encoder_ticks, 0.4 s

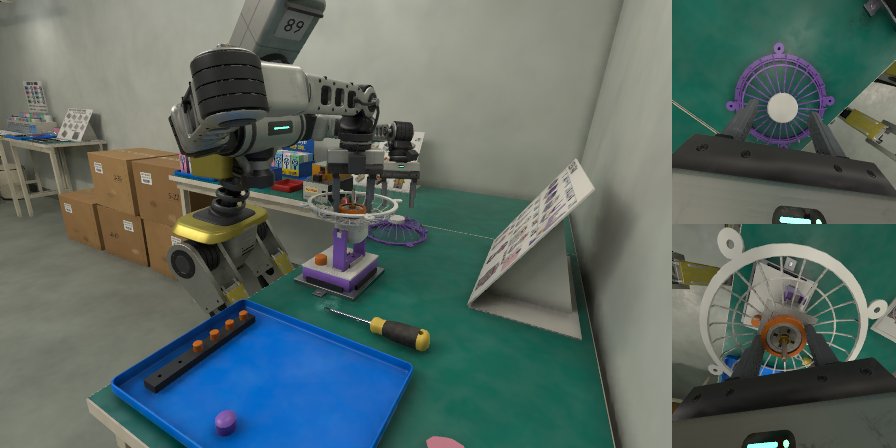R joints 109 41 -97 121 105 -87 -37, 353 -123 173, 0 0 -100, 90 44 0, 56. L joints 74 65 -74 122 -91 80 -13, 385 208 102, 9 -24 -97, -93 -37 0, 70. Torso joints 322. Base. Camera 575 -789 375, -34 88 -33, 93 37 3
3285,2513,942,3419,3241,1055,1622,56,2892,2790,1204,3440,1007,2960,1904,70,322,0,0,2048

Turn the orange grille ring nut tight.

3319,2508,900,3421,3253,1085,2204,46,2891,2790,1203,3439,1006,2958,1903,70,323,0,0,2048
